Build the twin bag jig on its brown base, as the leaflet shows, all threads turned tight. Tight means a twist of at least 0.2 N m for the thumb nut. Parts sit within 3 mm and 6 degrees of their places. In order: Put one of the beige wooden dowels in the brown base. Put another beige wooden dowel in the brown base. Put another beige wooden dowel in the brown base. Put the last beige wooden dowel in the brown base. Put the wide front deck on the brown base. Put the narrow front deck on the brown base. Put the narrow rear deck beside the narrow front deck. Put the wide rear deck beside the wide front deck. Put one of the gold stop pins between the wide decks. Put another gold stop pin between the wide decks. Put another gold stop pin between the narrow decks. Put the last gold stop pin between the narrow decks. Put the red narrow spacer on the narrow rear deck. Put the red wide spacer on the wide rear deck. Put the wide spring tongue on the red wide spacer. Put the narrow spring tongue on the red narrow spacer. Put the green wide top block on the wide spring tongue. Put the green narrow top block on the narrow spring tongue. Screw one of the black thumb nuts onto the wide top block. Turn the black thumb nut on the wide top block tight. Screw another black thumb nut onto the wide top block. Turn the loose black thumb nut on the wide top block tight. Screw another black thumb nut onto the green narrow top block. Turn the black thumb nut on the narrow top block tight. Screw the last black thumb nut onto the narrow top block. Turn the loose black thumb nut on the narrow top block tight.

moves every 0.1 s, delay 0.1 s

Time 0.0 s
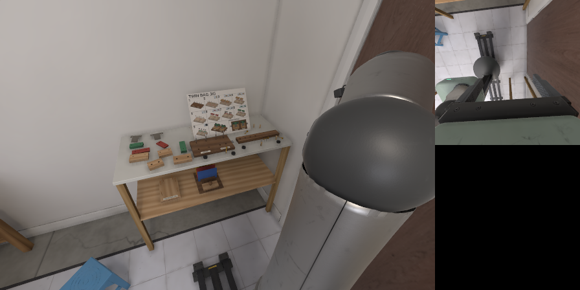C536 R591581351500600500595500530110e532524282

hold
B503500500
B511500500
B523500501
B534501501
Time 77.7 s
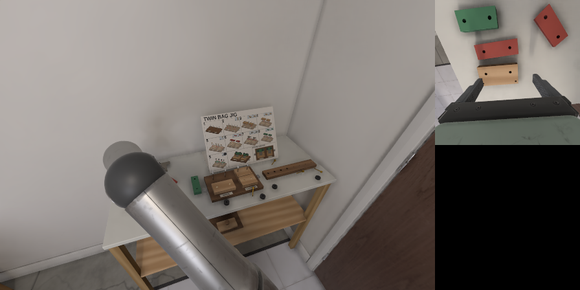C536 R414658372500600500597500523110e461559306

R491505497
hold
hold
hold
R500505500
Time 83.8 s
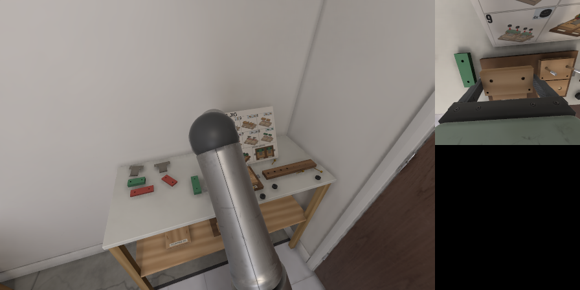C536 R502652403500600500595500530103e497548325

R500505500
R500505499
R499505499
R499505500
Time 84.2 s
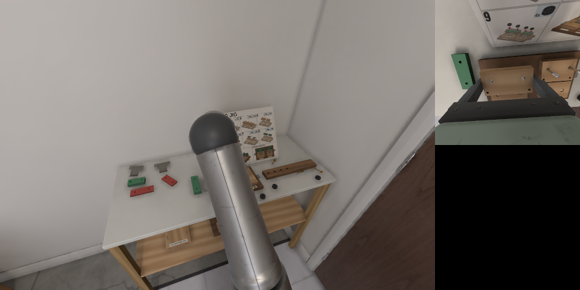C536 R502654403500600500595500530103e497548325

R500506501
R500506500
R500505500
R500504500
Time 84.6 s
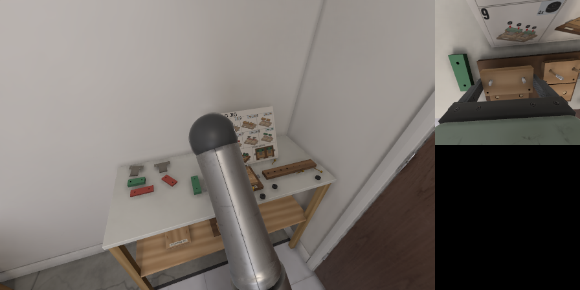C536 R502657403500600500595500530103e497550327

R500505500
R500505500
R500505500
R500505500
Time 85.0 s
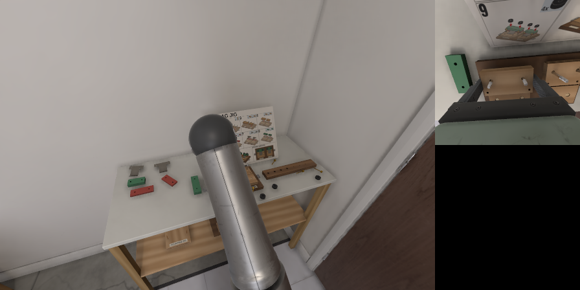C536 R502659403500600500595500530103e496550327

R500505500
R501505500
R501505500
R500505500
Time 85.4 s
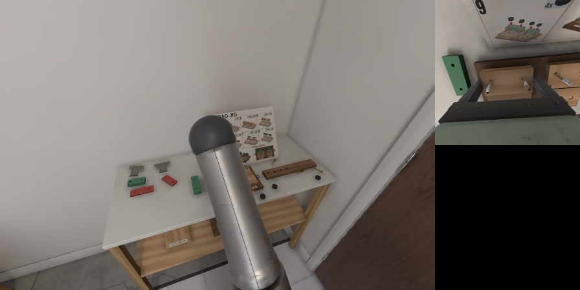C536 R502661403500600500595500530103e496551328

R500505500
R500504500
R500503500
hold
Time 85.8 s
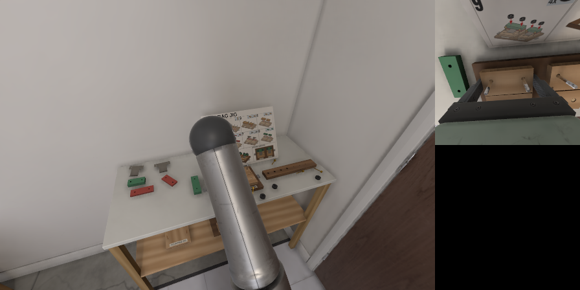C536 R502663403500600500595500530103e496552329

R500500500
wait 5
R500500500500500500510
hold
hold
R500495500
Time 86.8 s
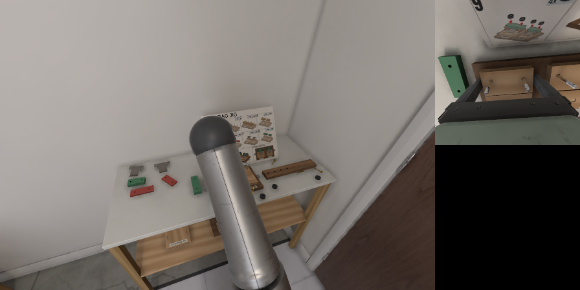C536 R502663403500600500595500530110e496552329

R500488500
R504481499498501500500
R510478497497503499500
R523483492493506498500
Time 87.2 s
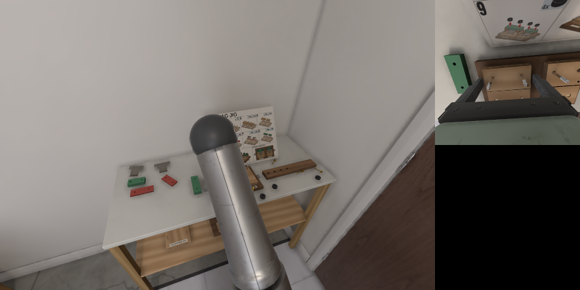C536 R504657402500600498596500529110e498549327

R538492485487510497500
R548499481482514497500
R549500479480516497460
R548500478478517498460
